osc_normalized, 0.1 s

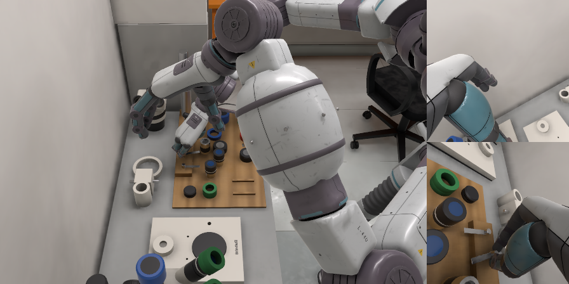R 709 -89 908, 28 -20 -94, 58 81 0, 0, tips 21 45 153, 24 71 156, 9 53 81. L 676 267 1347, 0 0 -100, -100 0 0, 119, tips 22 14 152, 30 -130 154, 6 -130 154. Base. Camera 618 868 1893, 0 -71 -70, -100 1 0

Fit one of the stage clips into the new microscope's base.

[0.000, 0.053, 0.045, 0.008, -0.001, 0.000, 1.00, 0.000, -0.016, 0.006, -0.003, 0.015, 0.006, 0.000, 0.000, 0.000, 0.000, 0.000, 0.000, 0.000, 0.000, 0.000, -1.00, 0.000, 0.000, 0.000, 0.000, 0.000, 0.000, 0.000, 0.000, 0.000, 0.000, 0.000, 0.000]
